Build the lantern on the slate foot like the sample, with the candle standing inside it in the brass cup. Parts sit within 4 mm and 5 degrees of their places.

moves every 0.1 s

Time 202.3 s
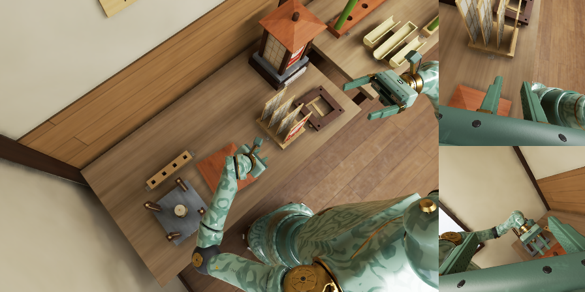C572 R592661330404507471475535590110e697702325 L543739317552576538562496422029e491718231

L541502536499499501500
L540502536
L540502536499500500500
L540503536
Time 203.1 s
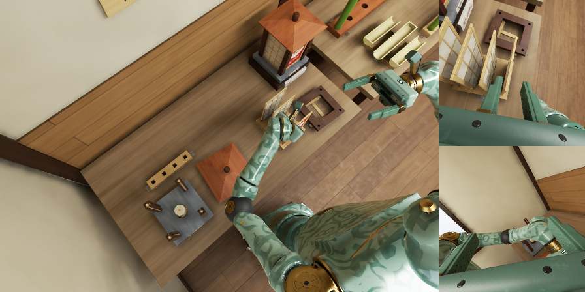C572 R592661330404507471475535590110e697702325 L578741347551578536563495423029e517717265

L515510513500500500500
L506508506
hold
hold
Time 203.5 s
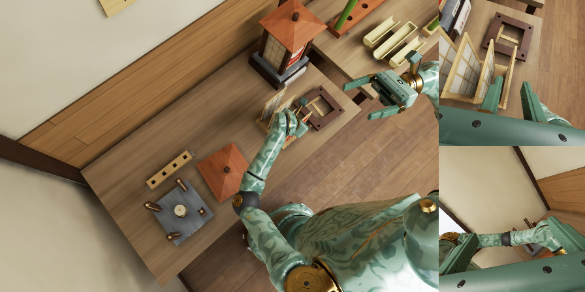C572 R592661330404507471475535590110e697702325 L582744350551578536563495423029e522717268

L503508501
L505517504
L507522505
L508523505e507502502
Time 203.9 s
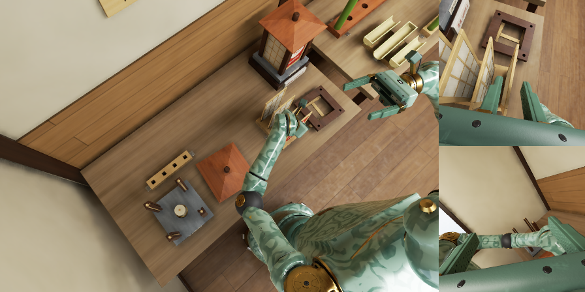C572 R592661330404507471475535590110e697702325 L584750352551578536563495423029e525719268

L507521505
L505516504
L502509502
hold
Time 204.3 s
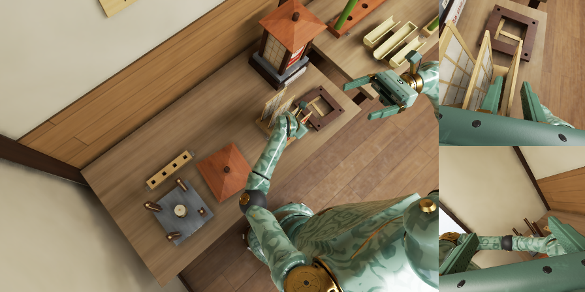C572 R592661330404507471475535590110e697702325 L586757354551578536563495423029e527719269

hold
L500499499501500500470
hold
hold
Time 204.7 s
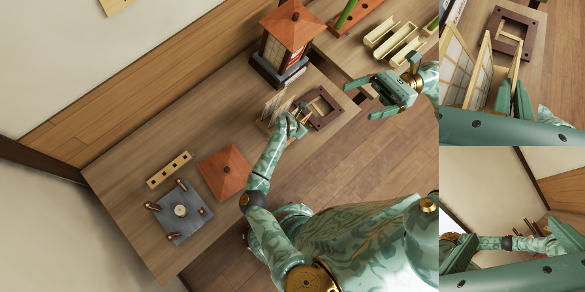C572 R592661330404507471475535590110e697702325 L586757354551578537563495423004e527720268

hold
L500498500
L500491500
L500481500
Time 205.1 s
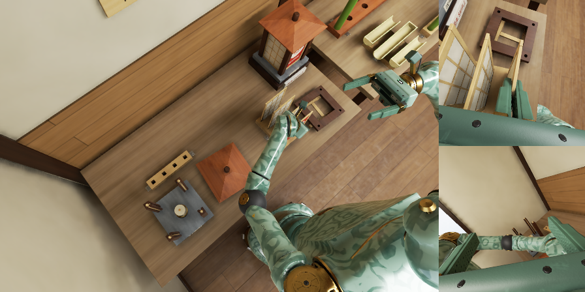C572 R592661330404507471475535590110e697702325 L586755354551578537563495423004e527719269

L499471500
L497464498
L487463488
L476464478
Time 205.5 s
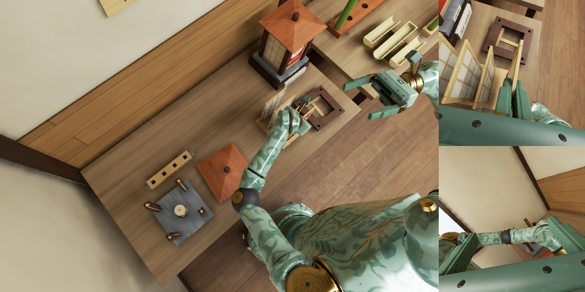C572 R592661330404507471475535590110e697702325 L582740351550578537563496423004e521714270

L468466471e465493483
L466468468e465493480
L466470468e466491478
L465470469500501501500e467488478
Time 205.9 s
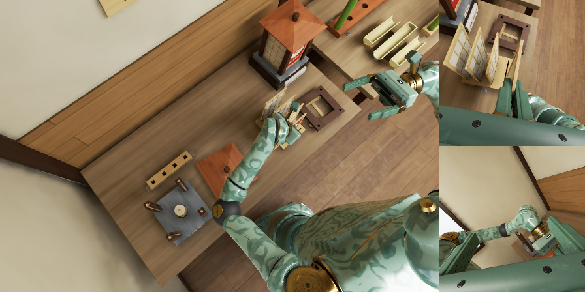C572 R592660330404507471475535590110e697702325 L567726338550578537563496423004e505711262

L465470469
L465470468
L465470468
L465470468
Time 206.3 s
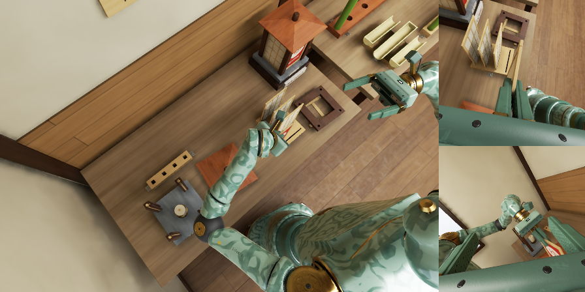C572 R592661330404507471475535590110e697702325 L551713324550578537563497422004e492704251

L466470468500501500500
L466470468
L465470468e481484469
L464472468e483485467
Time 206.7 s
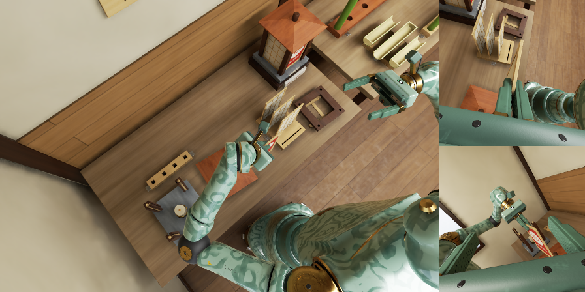C572 R592660330404507471475535590110e697702325 L536700311550578537563497422004e481697238

L462476466500501500500e484484462
L461481465e485484456
L460488463e489486452
L459494463500501501500
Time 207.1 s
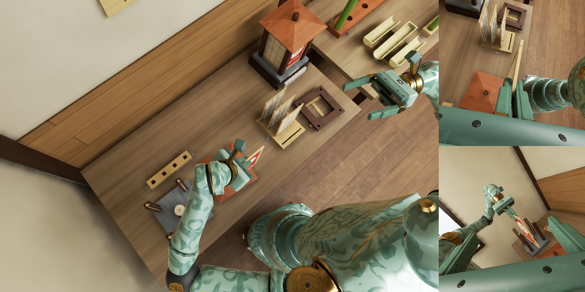C572 R592661330404507471475535590110e697702325 L519693296550578537562498422004e475690220

L458497462
L458499462
L458501462500500500500
L457501461
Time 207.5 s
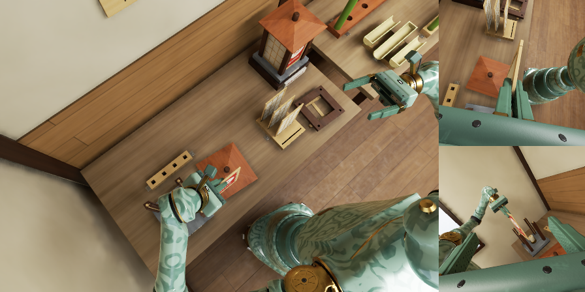C572 R592661330404507471475535590110e697702325 L501693280550578538562498421004e475680195

L458500461500501501500
L459499463
L459498463501500501500
L459499463501500501500
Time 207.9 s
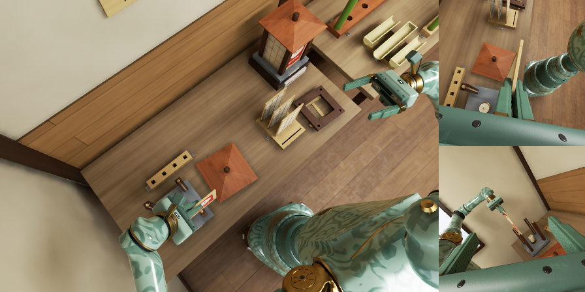C572 R592661330404507471475535590110e697702325 L482693264549578538561500421004e482653177

L463500465
L469501470
L480504481
L491507491
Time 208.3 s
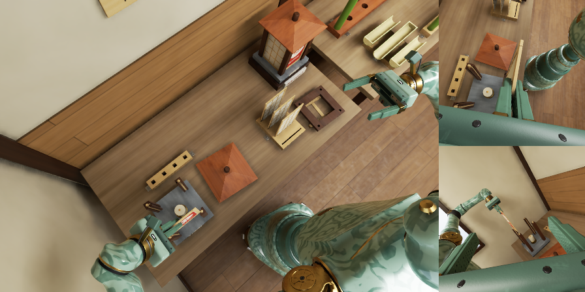C572 R592660330404507471475535590110e697702325 L471694254549578538561500421004e486648174

L497506497
hold
hold
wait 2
L501500500
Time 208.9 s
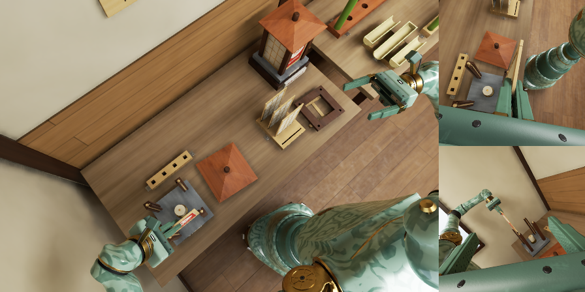C572 R592661330404507471475535590110e697702325 L470695253549578538561500421004e486648174

L501502500
L501504501
L501505501
L501505501
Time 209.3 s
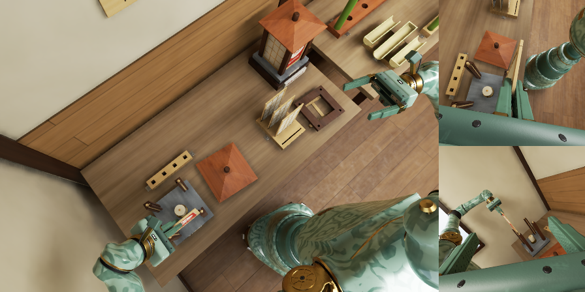C572 R592661330404507471475535590110e697702325 L470697254549578538561500421004e486649174

L500505500
L500505499
L500505499
L500505500
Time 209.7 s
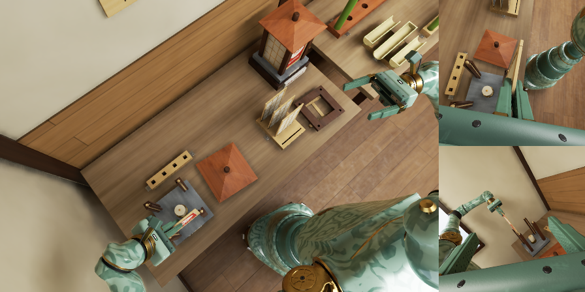C572 R592661330404507471475535590110e697702325 L470700254549578538561500421004e485649174

L501505500
L501506500
L500506500
L500505500
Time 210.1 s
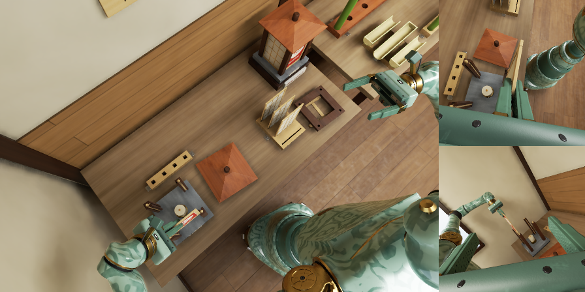C572 R592661330404507471475535590110e697702325 L470702254549578538561500421004e485650174

L500503499
hold
hold
L501509500
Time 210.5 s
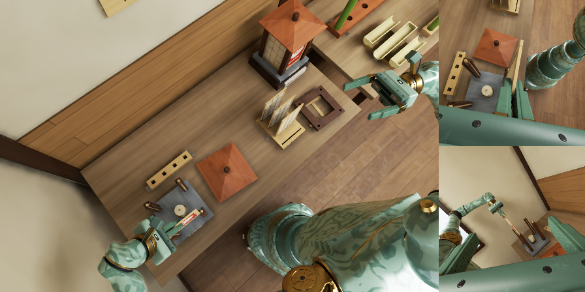C572 R592660330404507471475535590110e697702325 L470703254549578538561500421004e485650174

L500520500
L500529500
L500534500
L500537500
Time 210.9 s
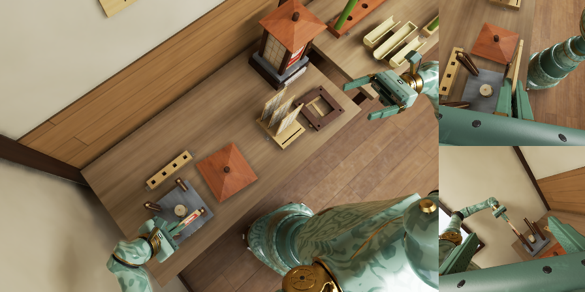C572 R592661330404507471475535590110e697702325 L470717254550578538561500421004e483654175

L500538500
L500538499
L500537499
L500537499500501500500
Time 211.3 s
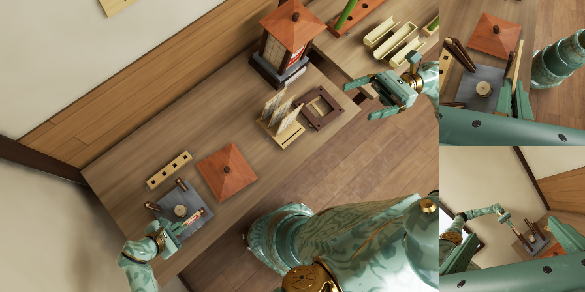C572 R592661330404507471475535590110e697702325 L470733254550578538561500421004e481660178

L500537500
L500534500
L500528499
L500520499
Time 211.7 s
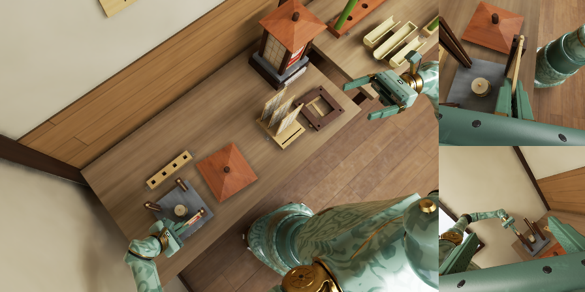C572 R592661330404507471475535590110e697702325 L470747254550578538560500420004e479667181

L501512500
L500508500
L500506500
L500504500
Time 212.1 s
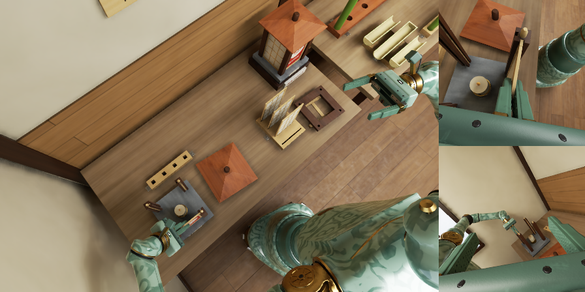C572 R592660330404507471475535590110e697702325 L470751254550578538560500420004e478670182

hold
hold
hold
L500500500
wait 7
L500500500500500500526
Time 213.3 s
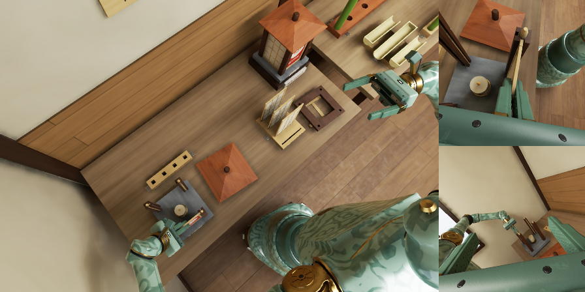C572 R592661330404507471475535590110e697702325 L470751254550578538560500420004e478670182

hold
hold
hold
L500497499
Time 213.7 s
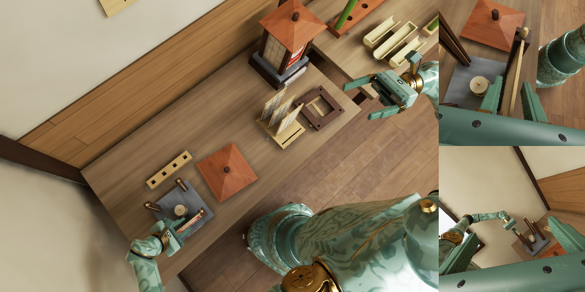C572 R592661330404507471475535590110e697702325 L470751254550578538560500420030e478670182

L499488498
L500478500
L505468505
L512464512
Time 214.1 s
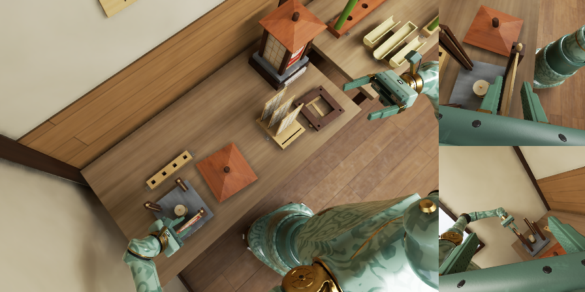C572 R592660330404507471475535590110e697702325 L471740255550578538561500420030e479665180

L523476525499499501500
L533491536
L537498541
L538500541500500500500
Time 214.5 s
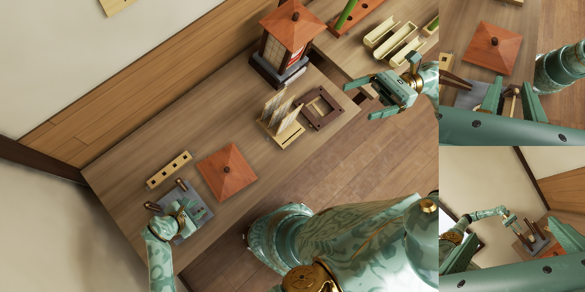C572 R592661330404507471475535590110e697702325 L486736270549579537561499421030e478668183

L538500540
L538499540499499500500
L538499540
L538500540
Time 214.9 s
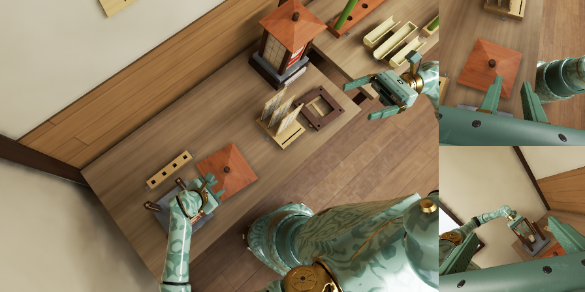C572 R592661330404507471475535590110e697702325 L503736287549580536561498421030e476683193

L538500540
L538500540499499500500
L538500540
L538501540
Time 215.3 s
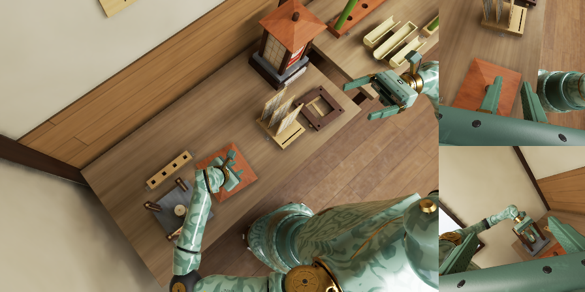C572 R592661330404507471475535590110e697702325 L519736305548580535562497421030e477697212

L538502539
L538502539499499500500
L538503540
L538504540
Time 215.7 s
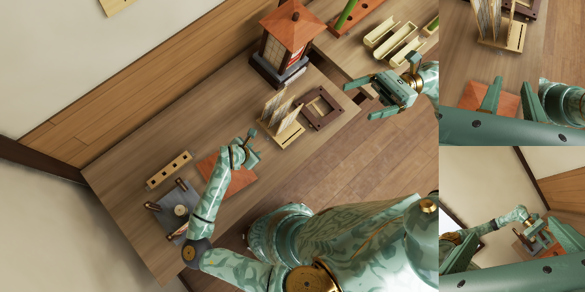C572 R592661330404507471475535590110e697702325 L536738322548581535562496422030e483704234

L537504539
L537504539500500501500
L538504539499499501500
L538504539
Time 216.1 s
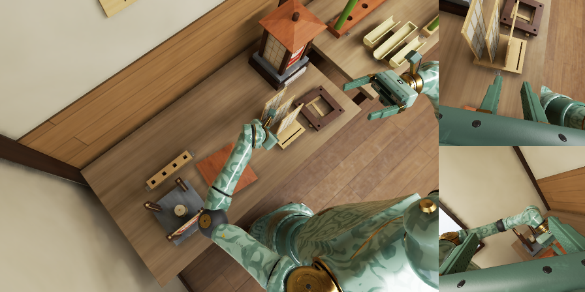C572 R592661330404507471475535590110e697702325 L553739339547581534563496422030e495706254

L537505539
L536504539500500500500
L535504537
L531505533500499500500
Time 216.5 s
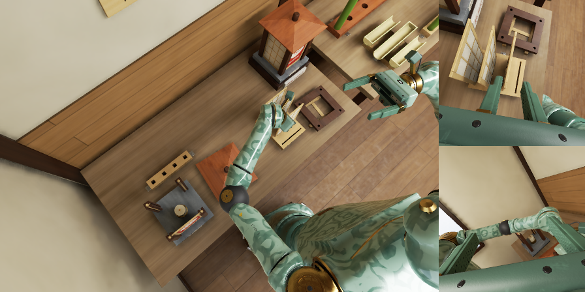C572 R592661330404507471475535590110e697702325 L570741355547582533563495422030e511704271

L521508523
L510510512
L502507504
hold
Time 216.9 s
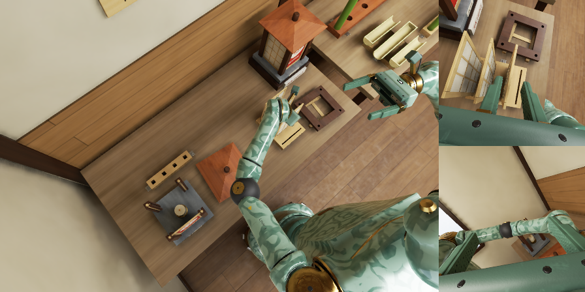C572 R592661330404507471475535590110e697702325 L574744360547582533563495423030e519703276

hold
hold
L503508502
L505516503
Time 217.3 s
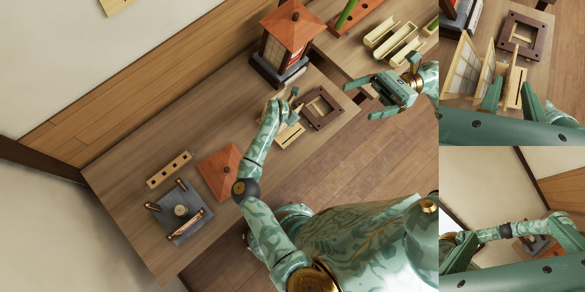C572 R592661330404507471475535590110e697702325 L575747361547582534563495423030e520704276

L506522504
L506523504
L506521504500500500500
L505516503
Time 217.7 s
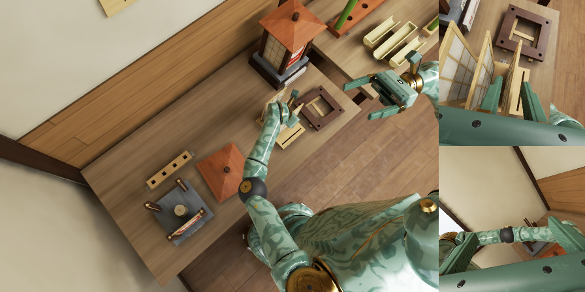C572 R592661330404507471475535590110e697702325 L578756363547582533563495423030e526707277

L503509501500500500500
hold
hold
L500499500500500500470
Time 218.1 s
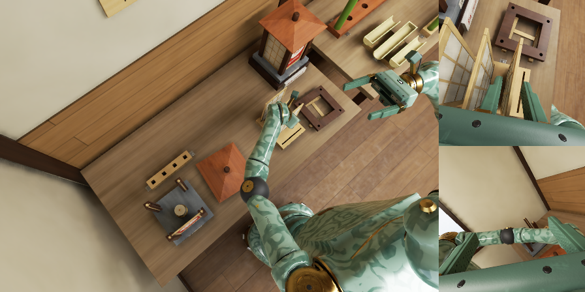C572 R592661330404507471475535590110e697702325 L578758363547582533563495423030e527708277

hold
L500499500
hold
L499498499
L499490500
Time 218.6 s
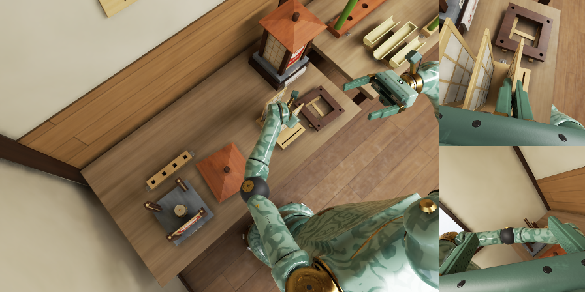C572 R592661330404507471475535590110e697702325 L578757363547582533563495423004e527707277

L500480500
L500471500
L497465498
L485462491e478490495
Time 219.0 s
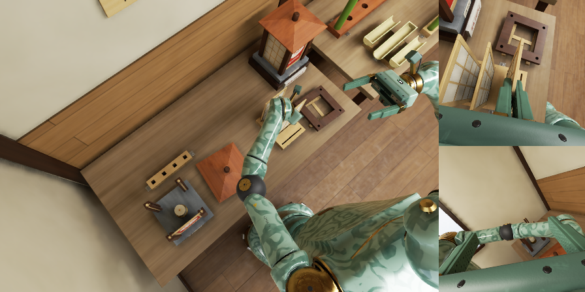C572 R592661330404507471475535590110e697702325 L577746363547582533563495423004e523703278

L473463482
L464467476
L461469474
L461470473500501500500
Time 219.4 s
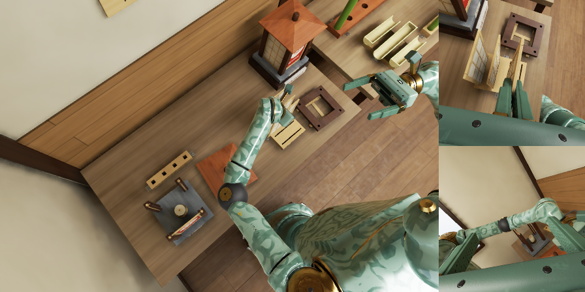C572 R592661330404507471475535590110e697702325 L563731354547582534563495423004e507699271

L461470473
L461470474
L461470474500501500500
L461470473
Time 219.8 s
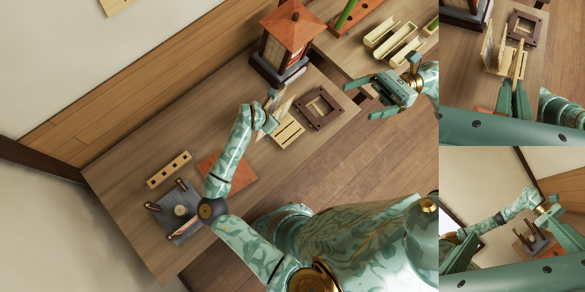C572 R592661330404507471475535590110e697702325 L546718343547581534563496422004e493693260

L460470473
L460469474500500500500e479486474
L460469474
L461471473500501501500
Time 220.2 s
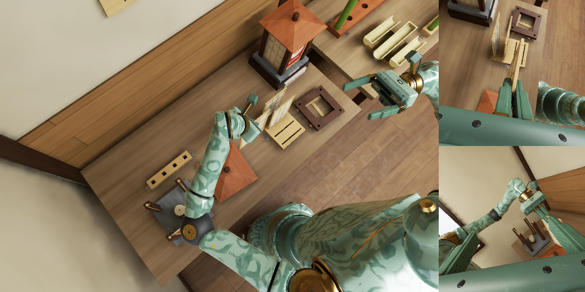C572 R592661330404507471475535590110e697702325 L529705332547581534563497422004e483686249

L460472473
L458476472
L456481471
L454488470
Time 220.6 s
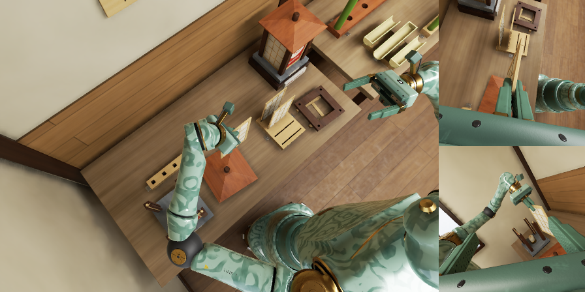C572 R592661330404507471475535590110e697702325 L511695320546582534562497422004e476679236

L453494469501500500500
L453498469
L454499469500501501500
L454500469
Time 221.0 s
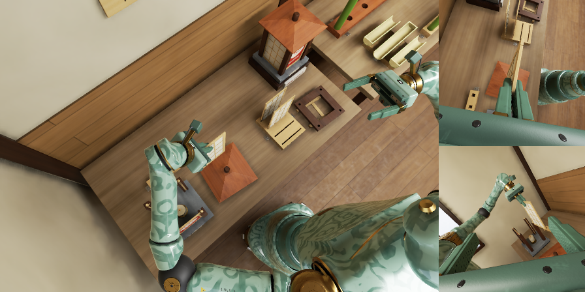C572 R592661330404507471475535590110e697702325 L490693307546581535562499421004e473676222

L454500469
L454500469
L455499469
L455500469501500501500
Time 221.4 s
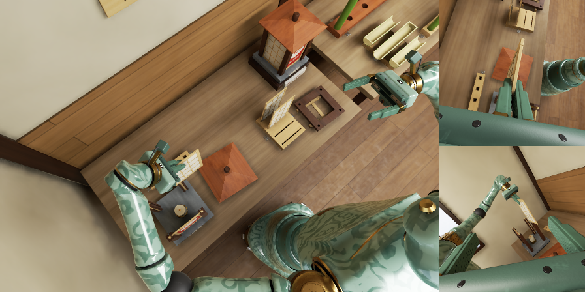C572 R592661330404507471475535590110e697702325 L470693294546581535561499421004e472672213

L455500470
L459500472500501501500
L465501477
L477504485
